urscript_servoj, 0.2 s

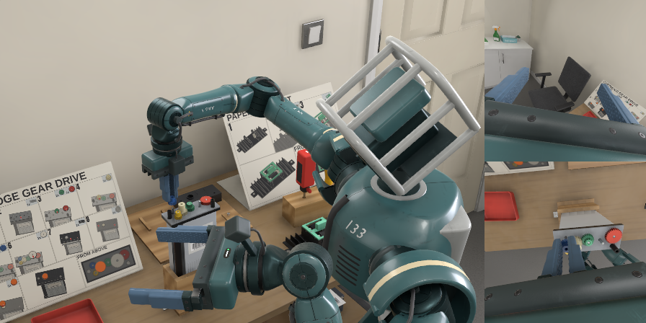R joints 109 57 -94 99 -78 100 97, 457 -298 313, 1 -1 -100, -82 -57 0, 11. L joints 68 59 -9 120 -113 77 29, 474 295 597, 95 -30 -11, -30 -95 7, 110. Torso joints 368. Base. Camera 430 1009 1184, -9 -85 -52, -99 11 0
servoj([1.9056, 1.0033, -1.6399, 1.7233, -1.3686, 1.7520, 1.6921]) # right
rq_move(231) # right
servoj([1.1913, 1.0251, -0.1535, 2.0945, -1.9753, 1.3431, 0.5083]) # left
rq_move(0) # left
set_torso([0.368])
set_base([0.000, 0.000, 0.0000])

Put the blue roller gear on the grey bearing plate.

servoj([1.8995, 1.0046, -1.6411, 1.7289, -1.3743, 1.7418, 1.6950]) # right
rq_move(255) # right
set_base([0.000, 0.000, 0.0003])
